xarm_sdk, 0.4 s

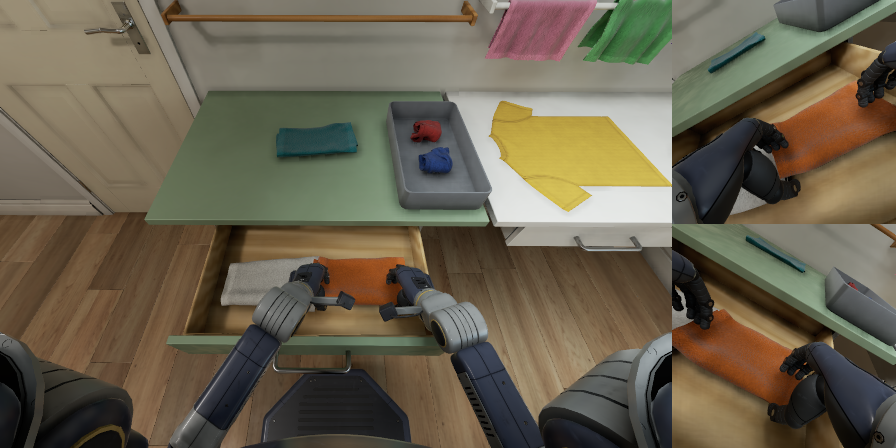R 348 -140 731, 7 20 -98, 100 0 7, 51, tips 14 14 124, 21 79 125, 4 82 125, -12 81 122, -28 82 109. L 350 30 735, -1 -21 -98, -100 0 1, 52, tips 15 -14 125, 21 -79 125, 3 -85 125, -12 -87 122, -27 -82 109. Base. Head 0 55. Camera 103 0 1381, 57 0 -82, 0 -100 0
right.set_servo_cartesian([348.4, -139.7, 731.0, 175.9, -11.5, 90.6])
right.set_gripper_position(454)
right.move_thumb(14.5, 14.4, 124.3)
right.move_index(20.8, 79.1, 125.3)
right.move_middle(4.1, 82.4, 125.2)
right.move_ring(-12.4, 81.4, 121.7)
right.move_little(-27.9, 81.6, 109.2)
left.set_servo_cartesian([349.6, 29.7, 735.0, 179.4, -12.3, -90.1])
left.set_gripper_position(464)
left.move_thumb(14.5, -14.3, 124.7)
left.move_index(21.3, -78.7, 125.4)
left.move_middle(3.4, -84.8, 125.3)
left.move_ring(-12.0, -86.7, 121.7)
left.move_little(-27.3, -81.8, 109.5)
base.move(0.0, 0.0, 0.0)
head.move(0.0, 55.0)

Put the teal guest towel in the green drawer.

right.set_servo_cartesian([353.1, -138.9, 766.0, 175.9, -11.5, 90.7])
right.set_gripper_position(472)
right.move_thumb(14.5, 13.1, 124.3)
right.move_index(20.8, 81.3, 125.3)
right.move_middle(4.1, 80.8, 125.1)
right.move_ring(-12.4, 82.2, 121.4)
right.move_little(-27.9, 83.8, 109.2)
left.set_servo_cartesian([354.3, 29.4, 768.0, 181.0, -12.3, -90.4])
left.set_gripper_position(476)
left.move_thumb(14.6, -13.0, 124.7)
left.move_index(21.4, -81.0, 125.4)
left.move_middle(3.9, -81.8, 125.3)
left.move_ring(-13.0, -81.9, 121.7)
left.move_little(-27.3, -82.9, 109.4)
base.move(0.0, 0.1, 0.0)
